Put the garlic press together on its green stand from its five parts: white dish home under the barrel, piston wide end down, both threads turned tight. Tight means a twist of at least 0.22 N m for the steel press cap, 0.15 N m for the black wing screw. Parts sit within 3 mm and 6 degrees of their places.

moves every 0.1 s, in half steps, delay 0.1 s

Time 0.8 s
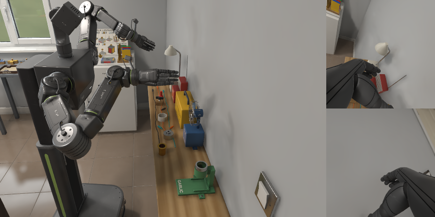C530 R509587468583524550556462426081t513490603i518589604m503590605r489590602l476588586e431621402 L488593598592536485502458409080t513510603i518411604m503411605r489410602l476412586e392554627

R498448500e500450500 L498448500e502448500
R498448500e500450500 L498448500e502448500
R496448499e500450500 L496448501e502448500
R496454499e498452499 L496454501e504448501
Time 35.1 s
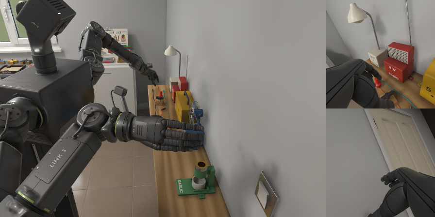C530 R517574356591525533540462416081t513490603i518589604m503590605r489590602l476588586e427605307 L493655599544589488473500404032t513491605i512430605m505464562r491466556l482467550e416570553

L489526585500450502500
L492528581500450502500
L495530576500452502500
L498532565500456502500
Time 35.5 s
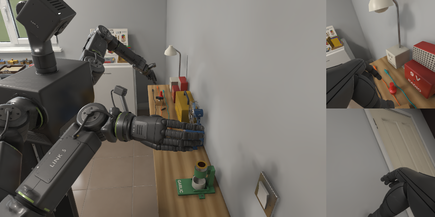C530 R517574356591525533540462416081t513490603i518589604m503590605r489590602l476588586e427605307 L491660615545589500501500400032t513491605i512430605m505464562r491466556l482467550e424575555

L501530551502462501500
L502522531502474501500
hold
hold
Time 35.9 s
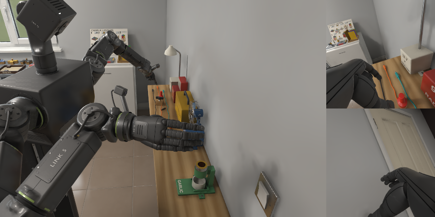C530 R517574356591525533540462416081t513490603i518589604m503590605r489590602l476588586e427605307 L490665625543590510524500403032t513491605i512430605m505464562r491466556l482467550e433582556

L500498498500498500500
L500498498
hold
hold
